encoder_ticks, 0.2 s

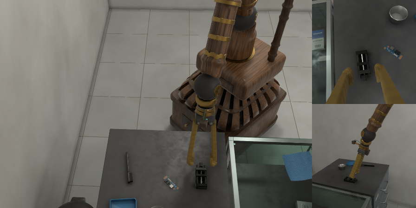R joints -27 25 120 -155 -16 -40, 716 396 75, 25 26 -93, 71 -71 0, 62. Camera 1306 829 1281, -41 -49 -77, -75 67 -2
1740,2334,3418,279,1869,1588,62

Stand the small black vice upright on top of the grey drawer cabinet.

1739,2341,3418,287,1876,1581,62
